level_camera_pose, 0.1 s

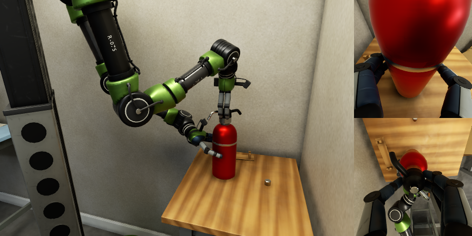R 174 285 853, -1 100 -1, -34 -2 -94, 37, tips 0 -27 145, 12 27 146, -12 27 146. L 167 442 854, 84 34 -41, -44 0 -90, 89, tips 0 52 145, 12 -54 147, -12 -54 147. Base. Camera 1333, -1 33 94, 100 4 0
R543571463499600499466498406037t500500500i500500500m500500500 L542611463584534459456500410089t500500500i500500500m500500500 B500500500

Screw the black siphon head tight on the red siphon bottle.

R544572463499600499428498430022t500517495i500483495m500484496 L542611464584534459456500410074t500482499i500516500m500516500
